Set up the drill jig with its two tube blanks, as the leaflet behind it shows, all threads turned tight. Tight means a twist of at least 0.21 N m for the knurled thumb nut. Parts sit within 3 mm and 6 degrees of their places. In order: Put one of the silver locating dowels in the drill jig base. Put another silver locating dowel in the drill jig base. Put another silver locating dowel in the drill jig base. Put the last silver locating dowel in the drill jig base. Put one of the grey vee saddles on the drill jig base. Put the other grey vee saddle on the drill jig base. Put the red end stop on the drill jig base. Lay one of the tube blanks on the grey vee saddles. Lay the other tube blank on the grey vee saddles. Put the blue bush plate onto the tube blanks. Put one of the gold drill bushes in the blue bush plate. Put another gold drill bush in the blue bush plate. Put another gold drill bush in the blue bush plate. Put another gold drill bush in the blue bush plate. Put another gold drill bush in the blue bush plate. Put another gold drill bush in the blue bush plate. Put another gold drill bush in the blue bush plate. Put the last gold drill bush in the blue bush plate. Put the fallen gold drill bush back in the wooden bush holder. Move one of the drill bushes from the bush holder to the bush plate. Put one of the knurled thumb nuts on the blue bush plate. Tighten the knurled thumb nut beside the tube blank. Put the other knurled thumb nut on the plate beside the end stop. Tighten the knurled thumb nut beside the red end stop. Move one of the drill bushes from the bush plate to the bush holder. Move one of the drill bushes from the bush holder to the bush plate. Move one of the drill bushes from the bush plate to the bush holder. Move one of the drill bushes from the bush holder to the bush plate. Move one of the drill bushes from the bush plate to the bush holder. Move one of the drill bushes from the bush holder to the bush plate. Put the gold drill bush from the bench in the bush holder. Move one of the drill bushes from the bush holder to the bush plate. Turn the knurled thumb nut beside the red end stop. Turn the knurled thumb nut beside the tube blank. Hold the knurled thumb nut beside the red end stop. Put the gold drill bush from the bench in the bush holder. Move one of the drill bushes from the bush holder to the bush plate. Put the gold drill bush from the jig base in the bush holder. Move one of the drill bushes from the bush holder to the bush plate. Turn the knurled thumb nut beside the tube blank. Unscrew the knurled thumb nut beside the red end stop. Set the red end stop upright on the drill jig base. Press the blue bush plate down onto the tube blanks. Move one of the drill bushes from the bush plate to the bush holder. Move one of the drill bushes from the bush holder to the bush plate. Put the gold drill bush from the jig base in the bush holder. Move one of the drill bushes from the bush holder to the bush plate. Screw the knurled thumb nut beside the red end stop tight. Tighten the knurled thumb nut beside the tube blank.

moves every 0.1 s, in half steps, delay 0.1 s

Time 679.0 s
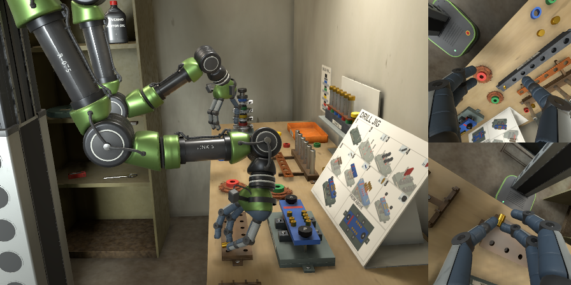C517 R504622452443582497449468580011t500489646i512527647m488506644e441558457 L508584584500600500575500566078t500548646i512453647m488453647e416563564

hold
R497500499500500500500
hold
hold
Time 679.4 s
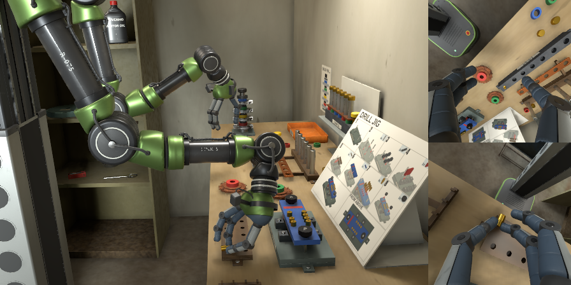C517 R503624452441581497451467581011t500489646i512527647m488506644e443557457 L508583584500600500575500566078t500548646i512453647m488453647e416563564

R498502501499502498500
R498504501496502495500
R498508501495504494500
R498508501495504494500
R500506500496502495500
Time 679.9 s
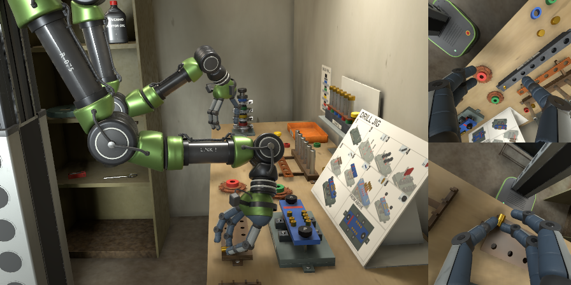C517 R503624452442582496451470582011t500489646i512527647m488506644e443557457 L508583584500600500575500566078t500548646i512453647m488453647e416563564

R500504500
hold
hold
R497500499
hold
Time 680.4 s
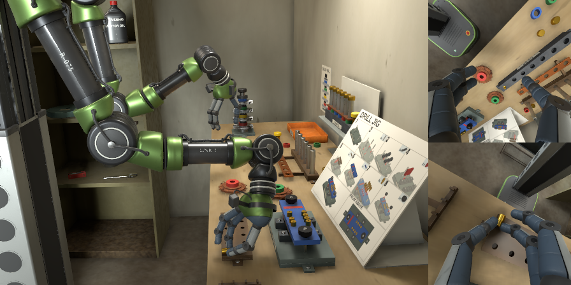C517 R504625452443582495452472583011t500489646i512527647m488506644e443558457 L508583584500600500575500566078t500548646i512453647m488453647e416563564

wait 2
Rt500490500m500510501
Rt500484499m500513501
Rt500486498m500512500
Rt500493499m500509501
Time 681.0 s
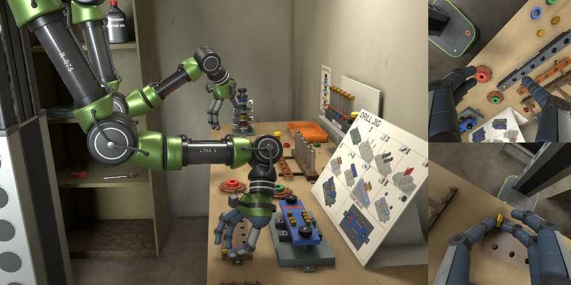C517 R504625452443582495452472583022t500481646i512527647m488512645e442558457 L508583584500600500575500566078t500548646i512453647m488453647e416563564

Rt500503500m500502501
Rt500506501m500498502
hold
hold
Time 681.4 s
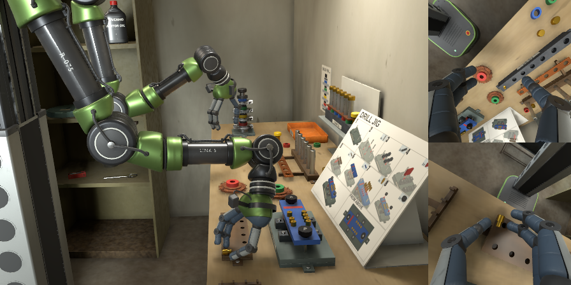C517 R504625452443582495452472583030t500477645i512527647m488520646e443558457 L508583584500600500575500566078t500548646i512453647m488453647e416563564

hold
Rt500501500m500499500
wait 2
R500490500
R504482500
R506476499
